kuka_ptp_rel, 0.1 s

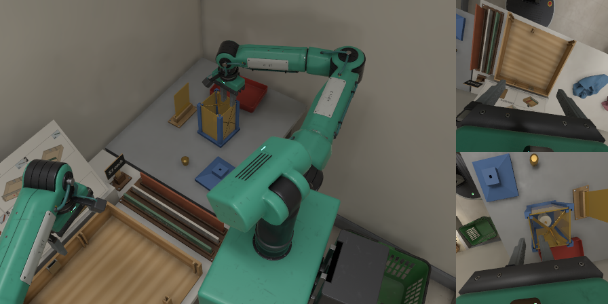R joints 35 100 -40 107 -84 84 -64, 417 -599 210, 0 -1 -100, 97 -26 0, 28. L joints 119 34 -92 107 -63 97 -106, 489 108 414, 0 0 -100, 0 100 0, 110. Torso joints 646. Base. Camera -16 390 1316, 24 -56 -79, -91 -41 1

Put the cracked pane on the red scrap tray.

R: PTP_REL {A1 -0.11, A2 -0.02, A3 -0.20, A4 0.03, A5 -0.11, A6 -0.30, A7 0.03}
